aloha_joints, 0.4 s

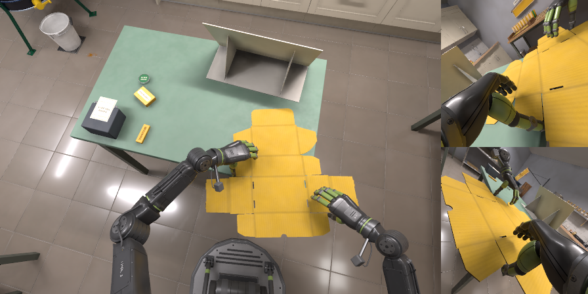R joints -10 45 7 114 84 -54 -44, 408 -260 23, 26 28 -92, 63 68 38, 76, tips 15 1 124, 21 92 125, 4 91 125, -12 92 122, -28 93 108. L joints 51 27 -58 79 83 -44 -33, 553 20 24, 12 -30 -95, -44 84 -32, 85, tips 45 17 118, 21 -83 125, 4 -83 125, -13 -83 122, -27 -84 109. Torso joints 384. Base. Camera 289 55 909, 33 7 -94, 9 -99 -4
[0.885, 0.480, -1.008, 1.387, 1.447, -0.767, -0.571, 0.88, 0.045, 0.017, 0.118, 0.021, -0.083, 0.125, 0.004, -0.083, 0.125, -0.013, -0.083, 0.122, -0.027, -0.084, 0.109, -0.178, 0.782, 0.116, 1.984, 1.466, -0.934, -0.774, 0.79, 0.015, 0.001, 0.124, 0.021, 0.092, 0.125, 0.004, 0.091, 0.125, -0.012, 0.092, 0.122, -0.028, 0.093, 0.108, 0.384, 0.000, 0.000, 0.000]

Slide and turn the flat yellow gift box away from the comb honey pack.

[0.910, 0.433, -1.017, 1.325, 1.457, -0.789, -0.588, 0.48, 0.005, -0.027, 0.121, 0.021, -0.094, 0.125, 0.004, -0.095, 0.125, -0.013, -0.095, 0.122, -0.027, -0.092, 0.108, -0.212, 0.790, 0.142, 1.998, 1.497, -0.943, -0.799, 0.76, 0.015, 0.004, 0.125, 0.021, 0.092, 0.126, 0.004, 0.091, 0.125, -0.012, 0.092, 0.122, -0.027, 0.094, 0.108, 0.384, 0.001, 0.000, -0.004]
